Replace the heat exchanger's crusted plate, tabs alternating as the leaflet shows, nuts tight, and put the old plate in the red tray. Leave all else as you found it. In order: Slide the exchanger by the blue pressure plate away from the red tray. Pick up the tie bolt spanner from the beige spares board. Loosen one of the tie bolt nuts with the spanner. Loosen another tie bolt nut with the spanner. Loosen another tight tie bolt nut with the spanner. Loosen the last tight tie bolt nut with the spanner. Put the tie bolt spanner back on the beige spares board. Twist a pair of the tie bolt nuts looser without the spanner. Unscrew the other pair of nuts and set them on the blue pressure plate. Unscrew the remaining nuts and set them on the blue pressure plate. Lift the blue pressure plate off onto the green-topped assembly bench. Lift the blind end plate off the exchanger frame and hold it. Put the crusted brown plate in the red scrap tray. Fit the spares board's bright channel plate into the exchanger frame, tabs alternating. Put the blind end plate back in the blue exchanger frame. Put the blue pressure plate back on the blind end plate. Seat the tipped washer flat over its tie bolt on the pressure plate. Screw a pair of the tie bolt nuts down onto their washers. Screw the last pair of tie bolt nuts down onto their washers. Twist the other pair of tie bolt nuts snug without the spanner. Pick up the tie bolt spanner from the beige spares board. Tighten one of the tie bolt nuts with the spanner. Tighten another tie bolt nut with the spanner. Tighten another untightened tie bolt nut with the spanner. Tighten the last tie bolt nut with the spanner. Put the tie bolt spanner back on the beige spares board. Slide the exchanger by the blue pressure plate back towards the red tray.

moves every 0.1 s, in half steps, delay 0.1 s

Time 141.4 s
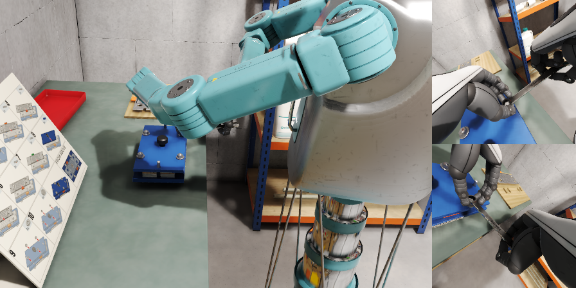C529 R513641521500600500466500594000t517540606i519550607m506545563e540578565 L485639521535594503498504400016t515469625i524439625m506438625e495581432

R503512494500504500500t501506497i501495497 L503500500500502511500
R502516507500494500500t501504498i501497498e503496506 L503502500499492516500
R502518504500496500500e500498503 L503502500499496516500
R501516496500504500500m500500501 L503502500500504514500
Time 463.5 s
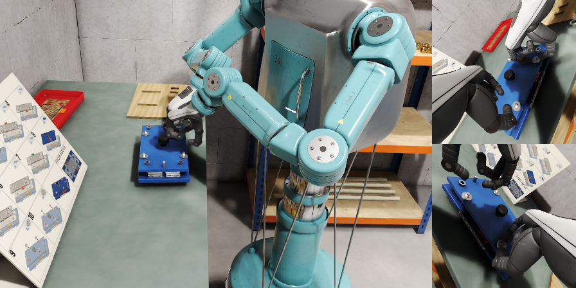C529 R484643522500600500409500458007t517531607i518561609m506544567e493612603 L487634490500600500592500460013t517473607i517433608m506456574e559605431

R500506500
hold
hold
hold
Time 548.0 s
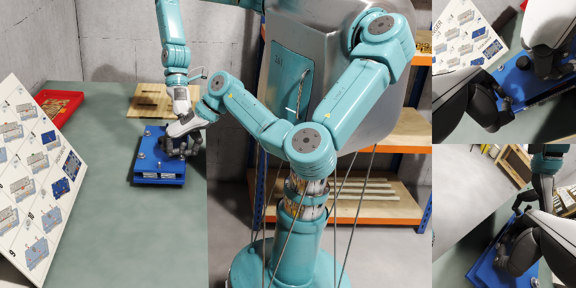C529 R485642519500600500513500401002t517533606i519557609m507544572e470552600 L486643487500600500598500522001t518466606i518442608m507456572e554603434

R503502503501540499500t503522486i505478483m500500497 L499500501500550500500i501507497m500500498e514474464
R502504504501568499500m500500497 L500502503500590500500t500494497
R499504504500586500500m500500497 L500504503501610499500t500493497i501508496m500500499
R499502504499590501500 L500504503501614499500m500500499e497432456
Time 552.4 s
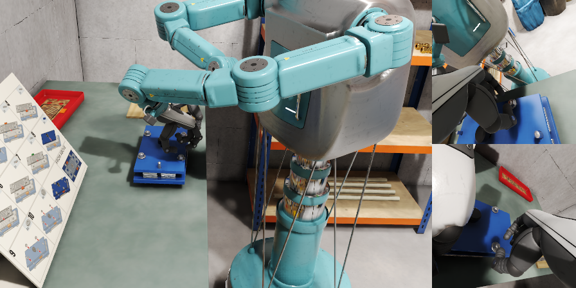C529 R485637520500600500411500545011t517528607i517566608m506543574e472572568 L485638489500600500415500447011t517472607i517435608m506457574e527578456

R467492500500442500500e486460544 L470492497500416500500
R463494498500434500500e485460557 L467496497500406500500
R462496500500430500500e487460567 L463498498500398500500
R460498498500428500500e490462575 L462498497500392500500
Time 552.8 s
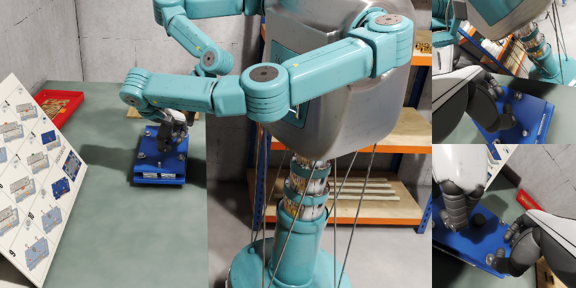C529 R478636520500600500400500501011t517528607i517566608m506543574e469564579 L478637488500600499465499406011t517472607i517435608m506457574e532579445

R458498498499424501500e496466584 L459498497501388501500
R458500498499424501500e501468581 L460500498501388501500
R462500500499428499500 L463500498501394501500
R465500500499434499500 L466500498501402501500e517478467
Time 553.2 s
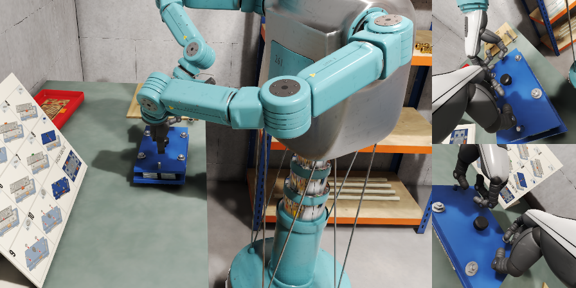C529 R470636519500600500413500451011t517528607i517566608m506543574e469557595 L470636488500600499541499409011t517472607i517435608m506457574e540579432

R465502500500438500500 L467502500501408501500e509482481
R465504500500438500500 L467504500501410501500e507514498
R466506498499440499500e508488529 L469504498501412501500e502536513
R470506500499442499500e505496518 L469506498501414501500
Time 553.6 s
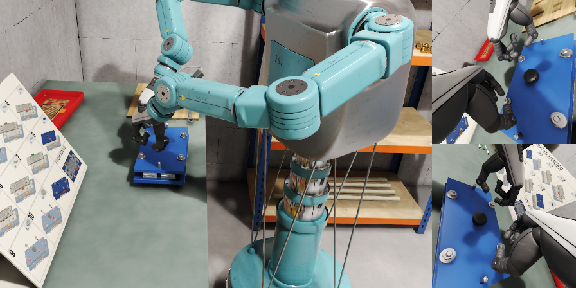C529 R463637519500600500442500418011t517528607i517566608m506543574e471553603 L464637487500600500587500451011t517472607i517435608m506457574e541581431

R476510499500454500500e502504510 L476510499500430500500
R486516498499474501500e500514503 L487518499500462500500
R497520497e500522506 L496520499
R501516499 L500516500
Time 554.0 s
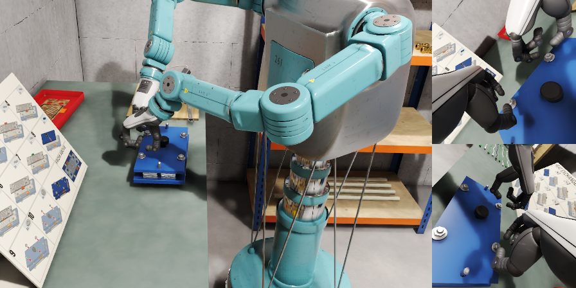C529 R459640519500600500461500408011t517528607i517566608m506543574e471555605 L460640487500600500598500481011t517472607i517435608m506457574e540584435

R501510501 L500510500
R500504500 L500506500
hold
hold
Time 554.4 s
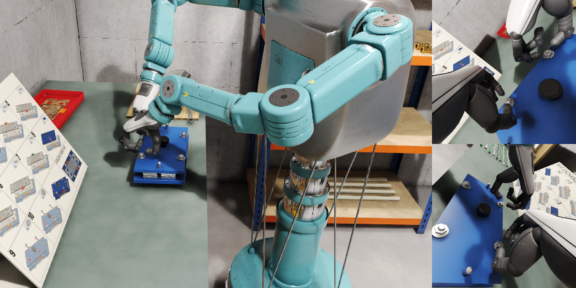C529 R459641519500600500461500408011t517528607i517566608m506543574e471557605 L460641487500600500598500481011t517472607i517435608m506457574e540585435

hold
R500506500500504500500t500505500i501495500 L500504500500504500500t501495500i501505500
R501510499500508500500 L500510500500506500500
R501508499500508500500i500495500 L500508500500506500500t500495500i500506500
R500502500500506500500i500495500 L499504501500506500500i501506500
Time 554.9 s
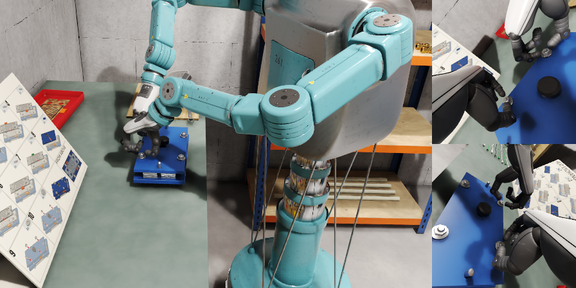C529 R460642519500600500457500409005t517533607i518561608m506543574e471559605 L460642487500600500598500478005t518468607i518439608m506457574e540585435

R500500500500504500500i500495500 L500500500500506500500i500506500
R500500500500504500500t500502500i501494500 L500500500500506500500t500499500i501506500
R500500500500506500500t500503500i501494500 L500500500500506500500t500498500i500501499
R500500500500508500500t501502498i501496498 L501502499500506500500t500497500
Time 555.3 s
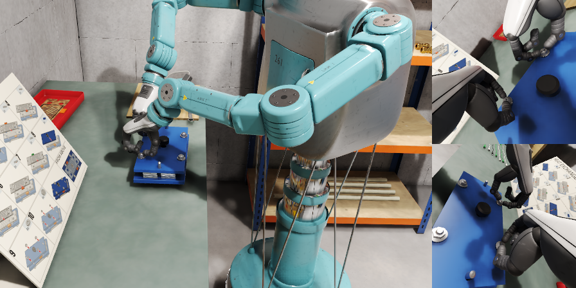C529 R459642519500600500454500411002t517533607i519557609m506543574e471560605 L460642487500600500596500474001t518466607i518442609m506457574e540585435

R501502501500508500500t501511493i502489492m500500498 L503502500500506500500t500497497i501506496
R501502501500512500500t503519487i504482486m500500497 L500500500500512500500t502489493i503515492m500500498
R503502503501540499500t503522486i505480484 L501502501499538499500t503482488i505522486m501500497
R503502503501572499500i505478484m500500497e498536482 L501502501499566499500t503479486i505522484
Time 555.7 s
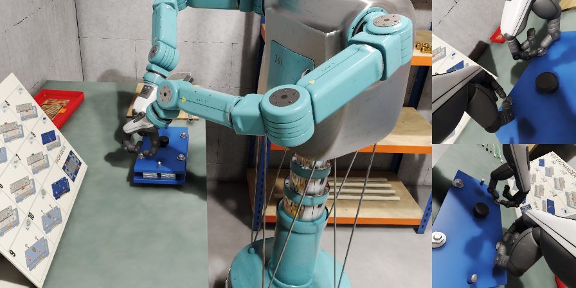C529 R459642519500600500442500418001t516534607i518557609m506544572e471563605 L460642487500600500592500461001t518466607i518442609m506457572e540584435

R502502504500586500500t504523486m500500497 L501502501500578500500t502478486i505523484m500500497
R503502503499586501500m500500497e494530451 L501502501501580501500m500500497
R503502503500590500500t504522485m500500497 L500502500500582500500m500500497
R503502503500594500500 L500502500500586500500m500500497
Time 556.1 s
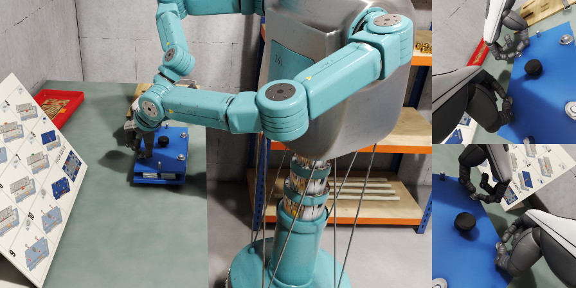C529 R459642519500600500406500466001t517534607i519557609m506544568e470569596 L460642488500600500558500418001t518466607i519443609m506457569e536583440

R504502501500582500500t504522485i505478483m500500497e499528434 L501502501500574500500
R504502501500558500500 L501502501501554501500t503478485m500500497
R504502501501542499500m500500497 L503502500500540500500
R504502501501538499500 L503502500500534500500m500500497
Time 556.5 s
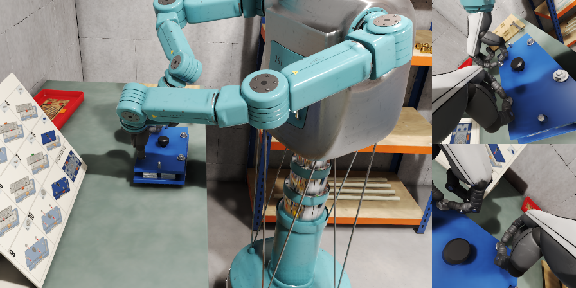C529 R460642519500600499401500511001t516534607i519557609m506544565e470574585 L460642488500600501519501402001t518466607i519443609m506457566e530582452

R504502501500536500500 L500502500500532500500
R506502500500532500500m500501499 L500502500499530501500
R506502500501520499500 L503502500499518501500m500499499
hold
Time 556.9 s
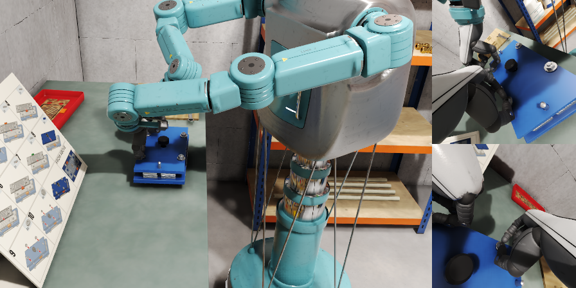C529 R460642519500600500405500532001t516534607i519557609m506544563e471576581 L460642488500600500500500400001t518466607i519443609m506457564e525578466

hold
R506502500500500500500 L503502500499500499500
hold
hold
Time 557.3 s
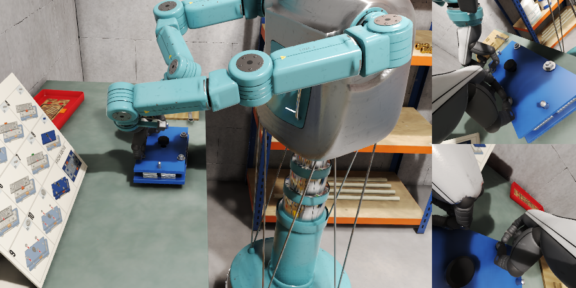C529 R460642519500600500406500533001t517534607i518557609m506545563e471576581 L460642488500600500500500400001t518466607i519443609m506456563e524578466

Rt504521486i505478484 Lt503478486i505521484m500499499
Rt502511494i502488493 Lt501489494i502511494
Rt500499500i500499500 Lt500501500i500501500m500501500
Ri500501500 Li500499500m500501501
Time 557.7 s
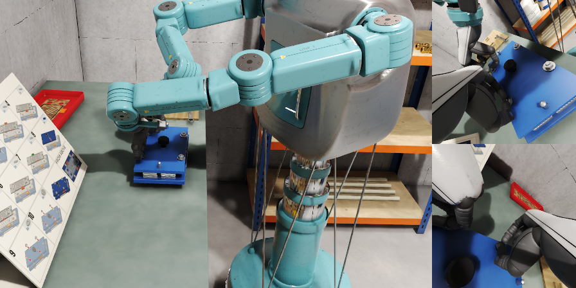C529 R460642519500600500406500533002t516534607i518557609m506545563e471576580 L460642488500600500500500400002t517466607i519443610m506455562e524578466

Rt500498500i500502500 L501502499t500502500i499498500
Rt500497500i500503500 Lt501503500i500497500
Rt500496500i500503499 Lt501504500i500496500
Ri499506499m500499504 Lt500504500i499493499m500500504
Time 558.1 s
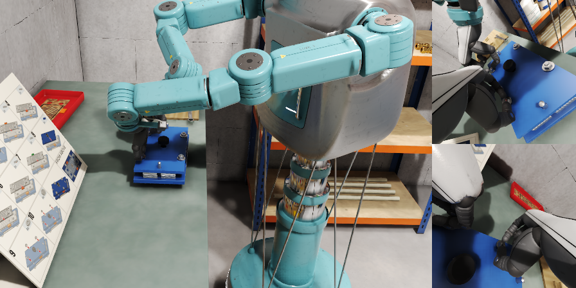C529 R460642519500600500405500533006t516532607i518561609m506545563e471576580 L460643488500600500500500400006t518469607i519440609m506456563e524578467

R500500500t501499500i500505499m500499507 Lt500501500i499496499m500500506
Ri500502499m500498508 Li499498499m500499507
Rm500500506 Lm500500506
R499500501500492500500i500498500m500500504 L497500500500492500500t500499499m500500505
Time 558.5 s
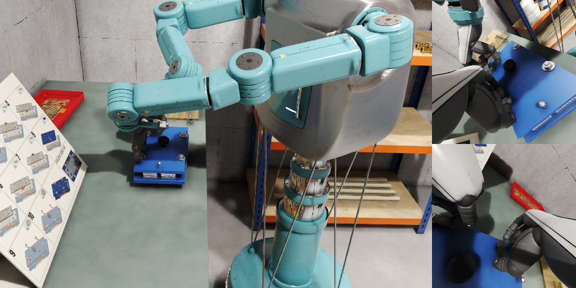C529 R460643519500600500405500532008t517531607i518565608m506543571e471576580 L460643488500600500500500400009t518470607i518436608m506456571e524578467

R497498500500480500500i500499500m500501503e495486514 L499500499500480500500m500500502e522516424
R499498499500472500500 L501500499500472500500m500500502
R500498497500468500500 L504498498501468499500
R501500501500468500500 L501498501501468501500
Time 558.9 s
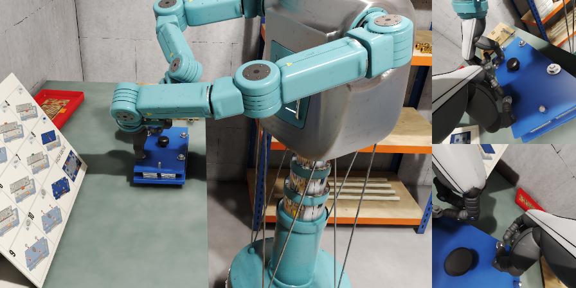C529 R460642519500600500401500515008t517531607i518564608m506544574e470574584 L460642488500600500517500401008t518469606i518436608m506456574e529581453

R499498501500468500500 L500498500501468501500
R499498501500468500500 L499498499500468500500
R499498499500466500500e497480530 L500498497500466500500
R499498499499450499500 L499498499500450500500
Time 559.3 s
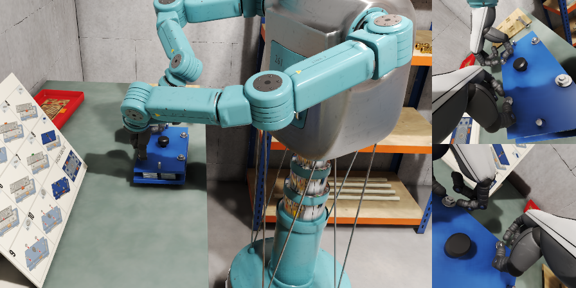C529 R460642519500600500400500492008t517531607i518564608m506544574e470572590 L460642488500600499540499408008t518469606i518436608m506456574e533582444

R499498499499434499500 L501498499500432500500
R499498501500424500500 L503498500501424501500
R499498501500422500500e506472555 L503498500503422500500e520494467
R499500499499422501500 L501500501503422500500e518524487
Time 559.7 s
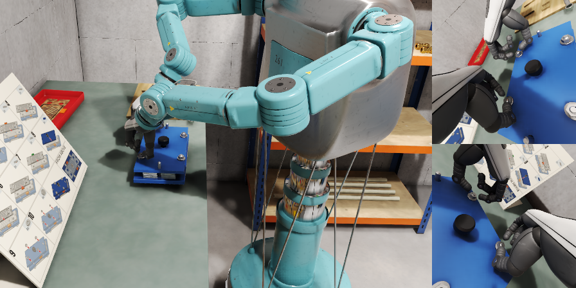C529 R460642519500600501417500444008t517531607i518564608m506544574e470567601 L460642487500600499579500439008t518469606i518436608m506456574e538579435

R497500497499424499500 L500502500501422499500e514540502
R500500497499430499500 L499500499500428500500
R500500497499438499500 L499498499499436501500
R501502499500444500500e497456486 L500500500500442503500
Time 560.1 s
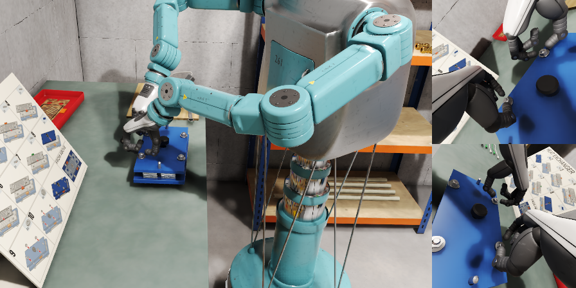C529 R460642519500600500454500411008t517531607i518564608m506544574e471560605 L460642487500600500599500485008t518469606i518436608m506456574e540586436

R501502499500446500500 L501502499500446500500
R501500499499450499500 L501502499500450500500
R499500499500458500500e497452462 L500502500500458500500
R494500497499466501500 L500502500500464500500
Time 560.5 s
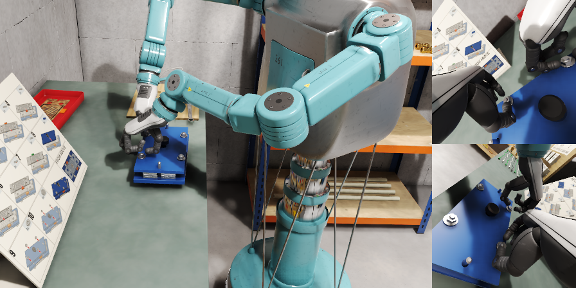C529 R460642519500600500487500401008t517531607i518564608m506544574e470549598 L461642487500600500598500520008t518469606i518436608m506456574e538589441

R501502499500468500500 L500502500500468500500
R503502500500466500500 L501502501500468500500
R501500499500466500500e502562521 L500502500500468500500
R501502499500466500500 L500502500499468499500
